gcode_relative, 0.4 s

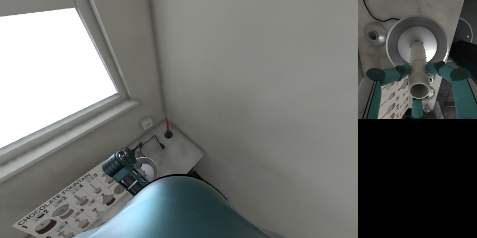R 317 253 301, 0 -2 -100, -94 -35 0, 29, tips 0 -21 152, 21 12 152, -20 12 151. Base. Head 0 51. Camera 106 0 976, 63 0 -78, 0 -100 0

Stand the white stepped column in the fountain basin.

G91 G1 X0.1 Y0.1 Z-2.7 A0.0 B0.0 C0.0 S15.0
M100 (thumb) 0.0 -17.7 8.7
M100 (index) 23.5 12.0 14.5
M100 (middle) -24.0 9.5 13.5
